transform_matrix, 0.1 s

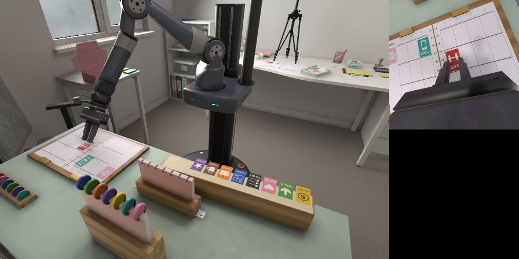R 579 -300 817, 62 -1 -79, -1 -100 0, 24. Base. Camera 977 420 1293, -74 -41 -53, -48 88 -1
matrix: 0.785 -0.008 0.619 0.579 -0.006 -1.000 -0.006 -0.300 0.619 0.001 -0.785 0.817; gripper: 0.024
base: 0.000 0.000 0.000

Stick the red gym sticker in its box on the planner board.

matrix: 0.786 -0.005 0.619 0.581 -0.004 -1.000 -0.004 -0.300 0.619 0.001 -0.786 0.811; gripper: 0.000
